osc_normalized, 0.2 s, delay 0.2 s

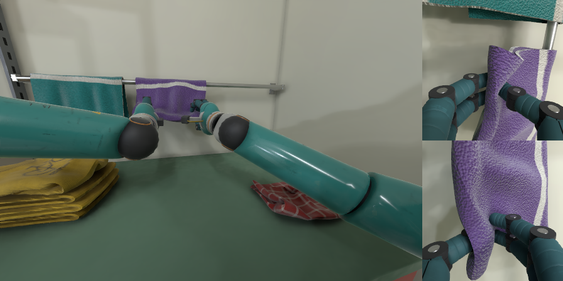R 697 -93 1064, 96 22 15, -15 -3 99, 0, tips 0 -10 143, 12 4 145, -12 4 145. L 699 53 1060, 99 4 14, -14 0 99, 0, tips 0 12 143, 12 -5 145, -12 -5 145. Base. Head -14 14. Camera 199 -23 1086, 94 -24 -24, -24 -97 0

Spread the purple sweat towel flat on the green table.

[-0.058, 0.002, 0.107, -0.014, 0.060, 0.000, 1.00, 0.000, 0.000, 0.000, 0.000, 0.000, 0.000, 0.000, 0.000, 0.000, -0.059, 0.002, 0.112, 0.000, 0.072, -0.001, 1.00, 0.000, 0.000, 0.000, 0.000, 0.000, 0.000, 0.000, 0.000, 0.000, 0.000, 0.000, 0.000, 0.000, 0.000]
